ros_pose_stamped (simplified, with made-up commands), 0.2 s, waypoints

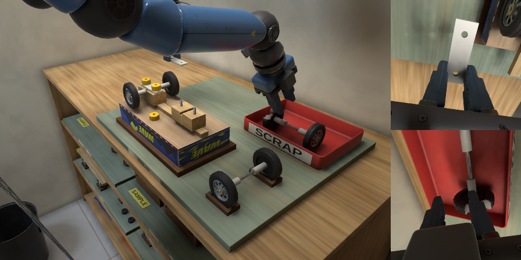R 750 -180 913, 50 2 -87, -87 -3 -50, 36. L 644 177 969, 0 0 -100, -100 -4 0, 25. Base. Camera 190 -615 1248, 48 71 -52, 82 -57 -3
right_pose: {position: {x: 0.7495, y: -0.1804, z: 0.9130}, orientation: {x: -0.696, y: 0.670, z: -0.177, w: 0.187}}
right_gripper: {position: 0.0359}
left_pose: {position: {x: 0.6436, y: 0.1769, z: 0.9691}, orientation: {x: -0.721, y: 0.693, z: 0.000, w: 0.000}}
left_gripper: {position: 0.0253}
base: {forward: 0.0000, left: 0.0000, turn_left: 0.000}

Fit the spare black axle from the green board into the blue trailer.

right_pose: {position: {x: 0.7499, y: -0.1804, z: 0.9300}, orientation: {x: -0.699, y: 0.668, z: -0.177, w: 0.185}}
left_pose: {position: {x: 0.6441, y: 0.1770, z: 0.9865}, orientation: {x: -0.721, y: 0.693, z: 0.000, w: 0.000}}
left_gripper: {position: 0.0000}
base: {forward: -0.0007, left: 0.0004, turn_left: 0.000}
